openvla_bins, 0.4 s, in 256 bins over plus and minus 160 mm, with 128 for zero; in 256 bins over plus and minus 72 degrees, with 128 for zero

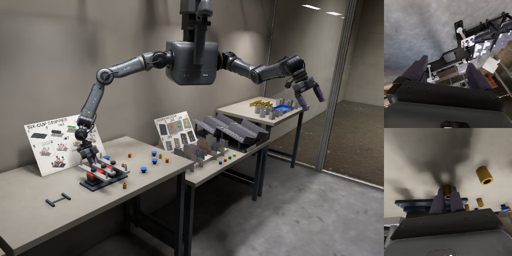R -556 229 1736, 39 91 9, 40 -26 88, 17. L 575 -114 1412, 45 89 1, 85 -44 30, 94. Base. Camera 1658, 5 -95 -31

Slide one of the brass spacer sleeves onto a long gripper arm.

113 93 122 128 128 128 0 128 128 128 128 128 128 255 128 128 128
